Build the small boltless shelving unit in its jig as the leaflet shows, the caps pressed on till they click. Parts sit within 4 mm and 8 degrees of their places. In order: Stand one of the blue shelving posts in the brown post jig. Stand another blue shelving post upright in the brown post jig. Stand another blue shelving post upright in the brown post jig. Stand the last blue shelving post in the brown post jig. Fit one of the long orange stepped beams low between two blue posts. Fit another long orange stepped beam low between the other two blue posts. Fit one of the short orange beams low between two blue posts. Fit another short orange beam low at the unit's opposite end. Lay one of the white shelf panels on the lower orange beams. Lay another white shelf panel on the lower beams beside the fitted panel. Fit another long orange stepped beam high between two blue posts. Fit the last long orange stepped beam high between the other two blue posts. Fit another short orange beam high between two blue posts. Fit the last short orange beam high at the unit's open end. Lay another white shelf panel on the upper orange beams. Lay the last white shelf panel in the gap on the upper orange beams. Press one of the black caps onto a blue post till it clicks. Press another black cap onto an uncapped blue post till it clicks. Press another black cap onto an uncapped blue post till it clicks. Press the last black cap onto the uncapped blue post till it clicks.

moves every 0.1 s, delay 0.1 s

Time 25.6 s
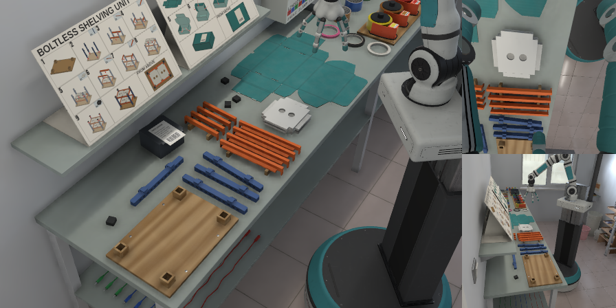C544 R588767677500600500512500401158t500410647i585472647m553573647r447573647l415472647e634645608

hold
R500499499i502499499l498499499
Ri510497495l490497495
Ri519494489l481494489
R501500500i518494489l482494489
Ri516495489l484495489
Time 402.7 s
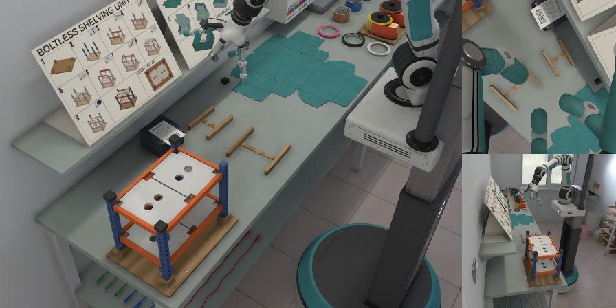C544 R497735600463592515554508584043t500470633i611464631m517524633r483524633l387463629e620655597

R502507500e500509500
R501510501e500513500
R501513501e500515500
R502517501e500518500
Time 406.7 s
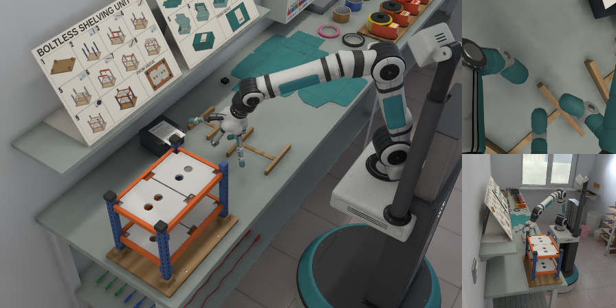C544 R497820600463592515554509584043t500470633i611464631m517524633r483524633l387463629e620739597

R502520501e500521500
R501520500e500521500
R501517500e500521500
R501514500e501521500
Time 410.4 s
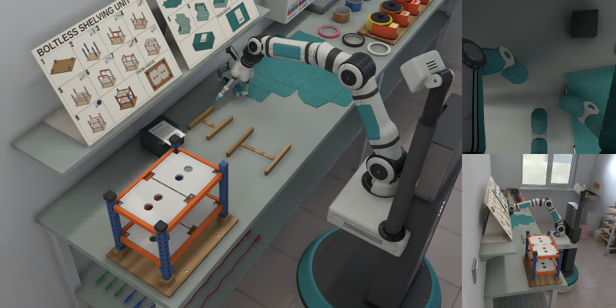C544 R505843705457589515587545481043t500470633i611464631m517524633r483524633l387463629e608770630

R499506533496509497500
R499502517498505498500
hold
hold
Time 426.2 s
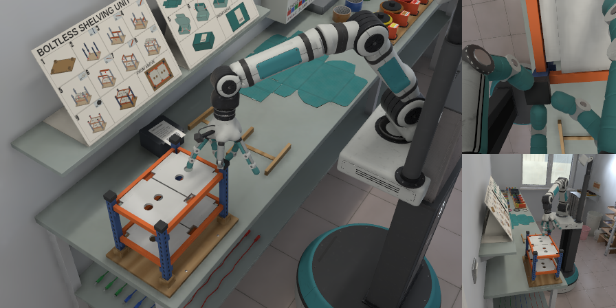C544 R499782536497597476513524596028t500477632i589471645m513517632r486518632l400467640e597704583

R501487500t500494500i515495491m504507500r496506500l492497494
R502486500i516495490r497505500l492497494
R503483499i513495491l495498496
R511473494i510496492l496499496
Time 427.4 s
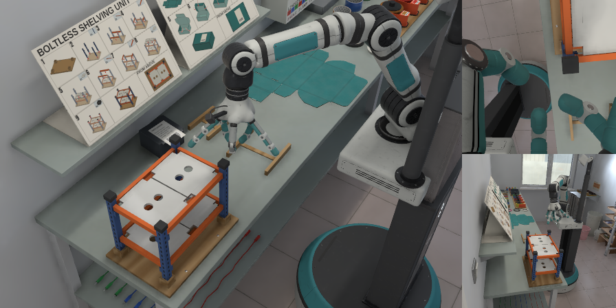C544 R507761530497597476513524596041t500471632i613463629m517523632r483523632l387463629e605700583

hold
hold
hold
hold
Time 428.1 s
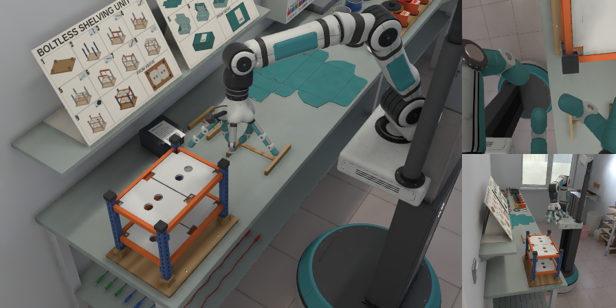C544 R507761530497597476513524596041t500471632i613463629m517523632r483523632l387464629e605700583

done
